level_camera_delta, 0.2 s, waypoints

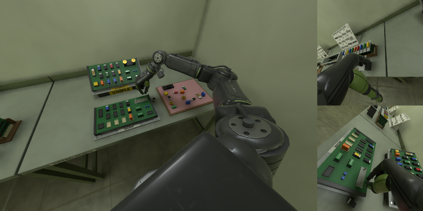R -89 445 468, 1 100 0, -98 1 -20, 0, tips 15 39 125, 16 55 126, 7 43 75, -9 40 66, -21 39 60. L -552 262 32, 1 100 0, 74 -1 -67, 96, tips 15 12 123, 21 -106 124, 4 -106 125, -13 -107 122, -28 -104 102. Base. Head -36 51. Camera 524, 0 77 63, 100 0 0

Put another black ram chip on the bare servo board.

R507500503500514500524t500481500i499519499m500500500r500500500l500500500 L500500500500500500500 B500500500
